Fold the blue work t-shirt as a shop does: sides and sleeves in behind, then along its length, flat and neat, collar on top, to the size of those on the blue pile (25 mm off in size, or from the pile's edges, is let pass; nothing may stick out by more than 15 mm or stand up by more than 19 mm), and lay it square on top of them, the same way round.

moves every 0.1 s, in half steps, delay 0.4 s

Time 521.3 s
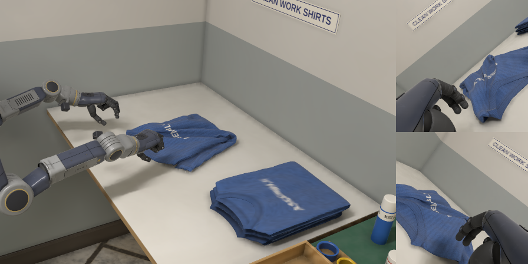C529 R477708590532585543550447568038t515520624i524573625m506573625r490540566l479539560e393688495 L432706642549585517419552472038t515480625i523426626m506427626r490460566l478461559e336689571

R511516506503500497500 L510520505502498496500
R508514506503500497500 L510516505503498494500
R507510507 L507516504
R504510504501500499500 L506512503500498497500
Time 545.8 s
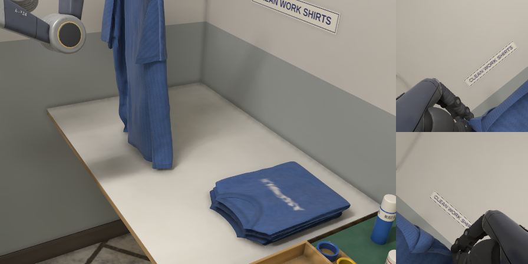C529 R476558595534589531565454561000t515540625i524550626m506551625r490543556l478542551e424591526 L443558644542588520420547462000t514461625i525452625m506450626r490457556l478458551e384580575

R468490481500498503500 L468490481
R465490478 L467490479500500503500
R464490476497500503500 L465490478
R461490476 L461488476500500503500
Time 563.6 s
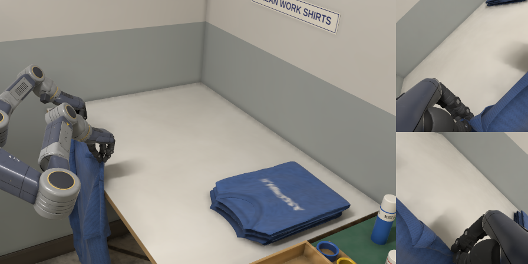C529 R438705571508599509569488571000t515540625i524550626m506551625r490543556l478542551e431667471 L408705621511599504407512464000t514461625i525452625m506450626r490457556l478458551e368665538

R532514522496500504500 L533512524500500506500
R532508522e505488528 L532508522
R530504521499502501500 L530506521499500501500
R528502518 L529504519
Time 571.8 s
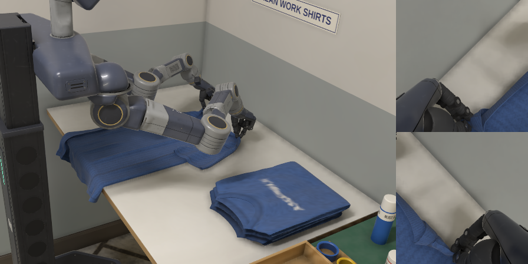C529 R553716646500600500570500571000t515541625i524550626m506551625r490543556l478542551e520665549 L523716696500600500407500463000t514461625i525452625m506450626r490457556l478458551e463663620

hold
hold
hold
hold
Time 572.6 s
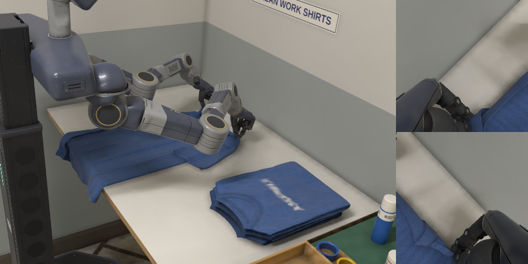C529 R552715646500600500570500571000t515541625i524550626m506551625r490543556l478542551e519665549 L522715696501600500407501463000t514461625i525452625m506450626r490457556l478458551e463663620

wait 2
R501498501 L501498501
R505498506 L504498504
R507498507 L507500507
R510500507 L510500507
R511500509 L511500509
R511500509 L511500509
R511500509 L511500509
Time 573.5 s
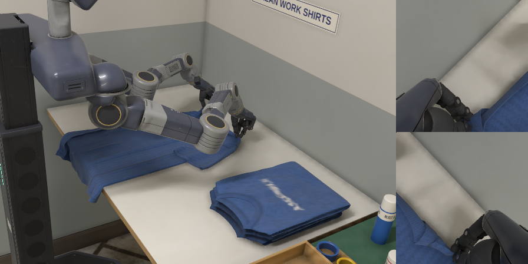C529 R553715646500600500570500571000t515541625i524550626m506551625r490543556l478542551e519665550 L523715697501600500407500463000t514461625i525452625m506450626r490457556l478458551e463663621

R513500507 L512500510
R514500509 L514500509
R512500510 L514502509
R512500510 L512502510
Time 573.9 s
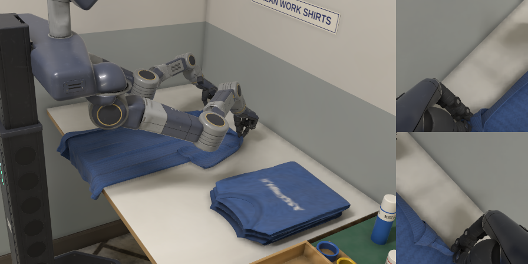C529 R556716648500600500570500571000t515541625i524550626m506551625r490543556l478542551e519664552 L526716698500600500407500463000t514461625i525452625m506450626r490457556l478458551e463663624

R514502509 L512502510
R513504507 L511504509
R513504507 L511506506
R510504507 L510506507
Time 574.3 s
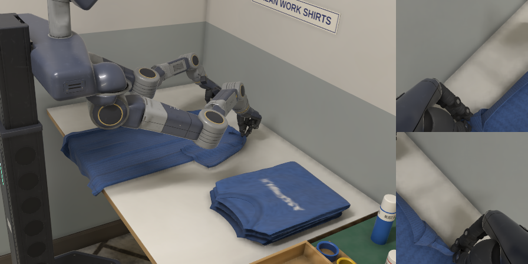C529 R559716650500600500570500571000t515541625i524550626m506551625r490543556l478542551e518664556 L529716701500600500407500463000t514461625i525452625m506450626r490457556l478458551e463662628

R510506507 L510506507
R508506506 L508508509
R507506504 L508508506
R507508504 L506506503
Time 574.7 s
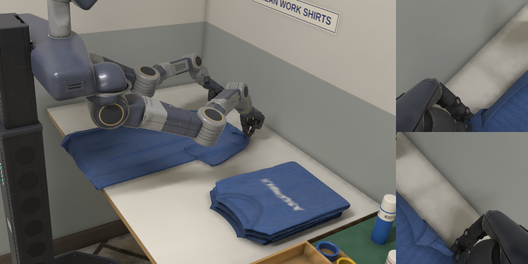C529 R562717652500600500570500571000t515541625i524550626m506551625r490543556l478542551e517664559 L532717703500600500407500463000t514461625i525452625m506450626r490457556l478458551e463662632

R506506503 L503504503
L501504501
hold
R499500499 L497500500
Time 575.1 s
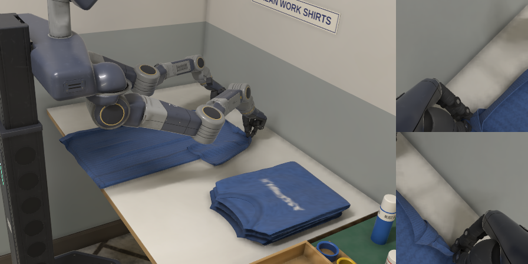C529 R564719654500600500570500571000t515541625i524550626m506551625r490543556l478542551e516664562 L535719704500600500407500463000t514461625i525452625m506450626r490457556l478458551e463662636

hold
hold
hold
R497502500t506539478 L497502500t506459478
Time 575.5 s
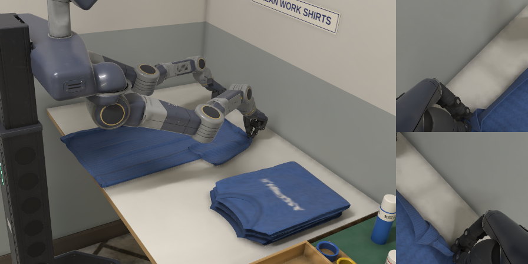C529 R565720655500600500570500571000t515541625i524550626m506551625r490543556l478542551e516664563 L536720705501600500407500463000t514461625i525452625m506450626r490457556l478458551e463663637

R497504500t504527487i497489495m499491493r500499502l500499501 Lt504472486i496509495m499511491r500501502l500501501
Rt501501497i500508500m500509498r500499504l501498503 L500502500t501498497i499492500m500491498r500501504l501501503
R500500500t500481500i500520500m500517499r500496507l501498507 Lt501516500i500479501m501480500r501503507l501503506
R501500501t500477500i499518499m501521500r500498508 L501500501t501521500i498476500m503477500r500502508l501502507
R500498503t500477501i499518499m501517501 L501498501500500500500t500521501i499480500m502482500
R500496503t500490500i499508500m500508501l500500502 L503496500t500509500i499492500m501492500r500500502
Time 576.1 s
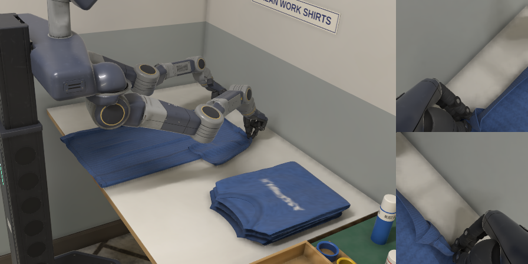C529 R565720655500600500570500571000t515541625i525551626m506552625r490543557l478541552e516664563 L536720705501600500407500463000t514461625i525451625m503451625r490458557l478459551e463663637

R503496503t500498500 L503496500t500502500m500498500r500500501l500500501
R503498503t500502500m500499500r500500501 L504498502t500499500i500501500
R501498504m500499500l500500501 L504498502m500501500
R503498503 L504498502
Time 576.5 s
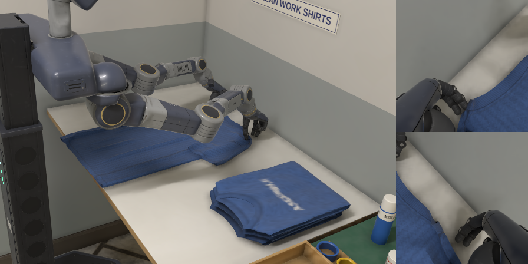C529 R566721655500600500570500571038t515519624i524572625m506573625r490540565l479539558e515664564 L536721706500600500407500463038t515480624i524426625m506427625r490460565l479461559e462663638

R503498503 L504498502
R503498503 L503498500
R501498504 L503498500
R501498504 L504498502
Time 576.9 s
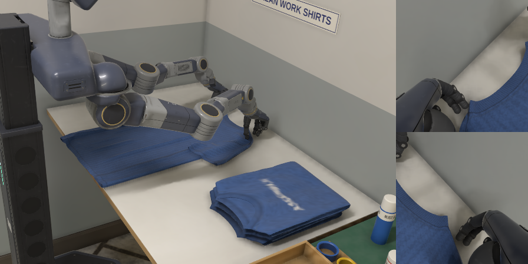C529 R567721656500600500570500571038t515520624i523574626m506573625r490540566l479539559e515664566 L538720706500600500407500463038t515480624i524427625m506426625r490460566l479461559e462662640

R503498503 L504498502
R503498503 L504498502
R500496503 L503496500
R500486500501500499500 L500484500
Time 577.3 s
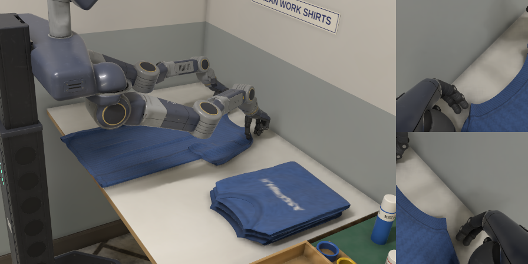C529 R568721657500600500570500571038t515520624i523574626m506573625r490540566l479539560e514663568 L539720707500600500407500463038t515480624i524427625m506427625r490460566l479461559e462662642

R499474499 L497472500501500499500
R497466497503500497500 L496464498502500496500
R496462496504500496500e510484488 L496462496502500496500e507482487
R497462494 L493462496502500496500
